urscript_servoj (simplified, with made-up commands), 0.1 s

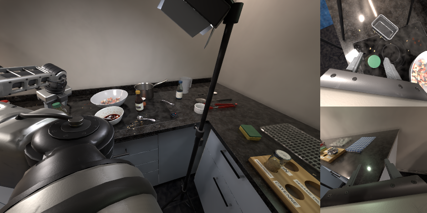R joints -51 22 72 108 -64 56 -64, 224 -562 131, 95 5 -31, 5 -100 0, 62. L joints 75 141 -88 87 -110 75 79, -76 760 183, -33 43 -84, 79 61 0, 60. Torso joints 479. Base. Head 55 32. Camera 91 73 473, 49 69 -53, 82 -57 0
right: servoj([-0.8974, 0.3823, 1.2612, 1.8915, -1.1104, 0.9840, -1.1248])
right: rq_move(111)
left: servoj([1.3113, 2.4527, -1.5338, 1.5148, -1.9221, 1.3151, 1.3829])
left: rq_move(115)
set_torso([0.479])
set_base([0.000, 0.000, 0.0000])
set_head([0.9597, 0.5591])

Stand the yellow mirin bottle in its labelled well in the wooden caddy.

set_base([0.000, 0.000, 0.0001])
